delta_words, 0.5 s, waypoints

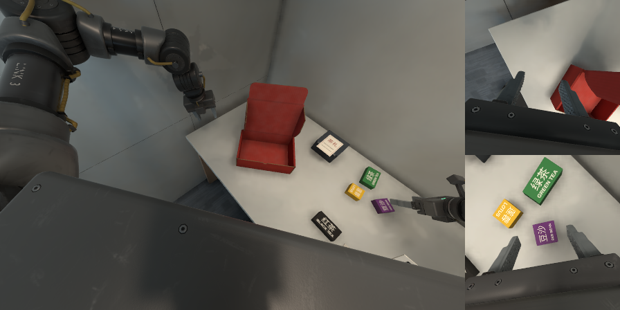R 653 590 150, -4 91 41, 99 0 10, 80. L -110 492 488, 14 97 18, 98 -16 11, 60. Base. Camera 705, 0 86 51, 100 0 0

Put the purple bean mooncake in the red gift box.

R left 1 down 97 away 1 tipaway 0 L away 1 B500500500
